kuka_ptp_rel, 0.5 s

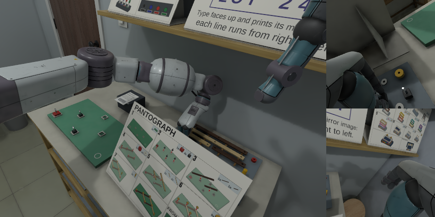R joints 149 38 -82 117 -91 115 -78, 591 -99 521, 0 -1 -100, 87 -50 0, 119, tips 21 -14 152, 30 130 154, 6 130 155. L joints 110 36 -95 65 116 -103 -129, 758 266 54, 0 1 -100, 93 36 0, 4, tips 21 -40 153, 24 -74 155, 8 -55 80. Torso joints 435. Base. Camera 334 -136 609, 48 66 -58, 83 -56 6

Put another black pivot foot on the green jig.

R: PTP_REL {A1 -0.08, A2 0.15, A3 -0.02, A4 -0.01, A5 -0.08, A6 -0.08, A7 -0.14}
L: PTP_REL {A1 2.13, A2 17.53, A3 1.01, A4 14.85, A5 6.13, A6 8.68, A7 18.33}
L: GRIP(0.0)
